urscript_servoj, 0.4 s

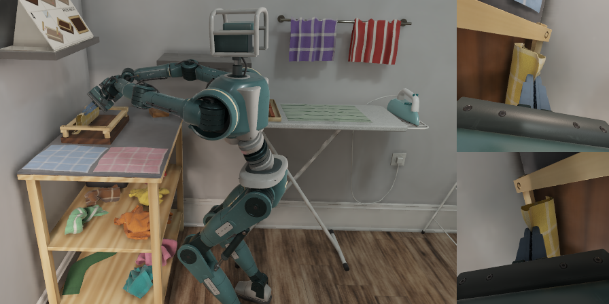R joints 99 16 -114 43 -77 33 102, 782 -148 121, 73 23 -65, -62 -18 -76, 2. L joints 94 -10 -102 34 56 -66 -17, 734 11 120, 73 23 -64, 61 20 76, 2. Torso joints 294. Base. Camera -397 1448 660, 27 -88 -39, -95 -31 3
servoj([1.7307, 0.2841, -1.9881, 0.7557, -1.3419, 0.5742, 1.7770]) # right
rq_move(251) # right
servoj([1.6472, -0.1802, -1.7807, 0.5913, 0.9764, -1.1484, -0.2923]) # left
rq_move(251) # left
set_torso([0.294])
set_base([0.000, 0.000, 0.0000])

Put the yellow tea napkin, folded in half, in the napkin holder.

servoj([1.7530, 0.3336, -2.0266, 0.8608, -1.3671, 0.5933, 1.8391]) # right
rq_move(254) # right
servoj([1.6404, -0.1358, -1.7662, 0.7082, 0.9849, -1.1987, -0.2409]) # left
rq_move(255) # left
set_base([0.000, 0.000, -0.0001])
